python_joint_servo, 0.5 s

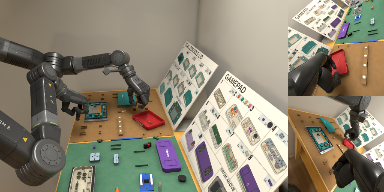R joints 40 15 -64 125 13 -105 59, 356 11 65, 0 0 -100, 98 22 0, 0, tips 21 44 80, 17 47 124, 6 43 74, -10 40 66, -22 38 60. L joints 60 11 -44 57 62 -69 -35, 610 39 47, 1 1 -100, -48 88 0, 2, tips 18 -34 106, 18 -59 107, 7 -43 74, -10 -40 66, -21 -39 59. Torso joints 332. Base. Camera 279 -889 538, 33 85 -41, 93 -36 -1
right.servo_j([0.701, 0.268, -1.112, 2.184, 0.228, -1.836, 1.032])
right.gripper.move(0.000)
right.move_thumb(0.021, 0.044, 0.080)
right.move_index(0.017, 0.047, 0.124)
right.move_middle(0.006, 0.043, 0.074)
right.move_ring(-0.010, 0.040, 0.066)
right.move_little(-0.022, 0.038, 0.060)
left.servo_j([1.043, 0.184, -0.776, 0.991, 1.087, -1.196, -0.603])
left.gripper.move(0.002)
left.move_thumb(0.018, -0.034, 0.106)
left.move_index(0.018, -0.059, 0.107)
left.move_middle(0.007, -0.043, 0.074)
left.move_ring(-0.010, -0.040, 0.066)
left.move_little(-0.021, -0.039, 0.059)
torso.move(0.332)
base.move(0.000, 0.000, 0.000)

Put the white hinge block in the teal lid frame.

right.move_thumb(0.022, 0.045, 0.080)
right.move_index(0.018, 0.047, 0.124)
right.move_middle(0.007, 0.043, 0.074)
left.servo_j([0.995, 0.309, -0.723, 1.010, 1.291, -1.358, -1.001])
left.gripper.move(0.005)
left.move_thumb(0.018, -0.033, 0.107)
left.move_index(0.018, -0.062, 0.108)
left.move_middle(0.007, -0.044, 0.074)
